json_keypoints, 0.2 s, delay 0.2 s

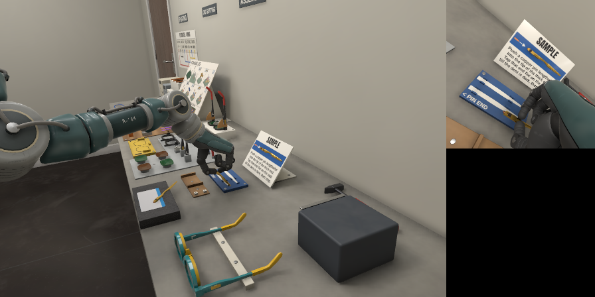R 515 -305 39, 0 0 -100, 94 -34 0, 0, tips 18 36 106, 19 55 108, 6 44 65, -10 42 58, -21 41 53. Base. Camera 66 -871 382, 60 72 -35, 75 -66 -7
{"arm": {"points": [515.4, -305.0, 159.3, 505.6, -301.3, 39.3, 524.4, -308.1, 39.2], "thumb": [17.8, 36.3, 106.4], "index": [19.1, 54.7, 107.7], "middle": [6.4, 44.4, 64.9], "ring": [-10.0, 41.5, 57.8], "little": [-21.5, 40.9, 52.6]}, "base": [0.0, 0.0, 0.000]}

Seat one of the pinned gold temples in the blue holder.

{"arm": {"points": [546.3, -282.9, 155.1, 536.5, -279.0, 35.1, 555.2, -286.0, 35.1], "thumb": [17.5, 40.0, 105.0], "index": [19.7, 50.9, 105.7], "middle": [6.4, 44.5, 64.8], "ring": [-10.4, 41.0, 58.2], "little": [-21.1, 40.8, 52.6]}}
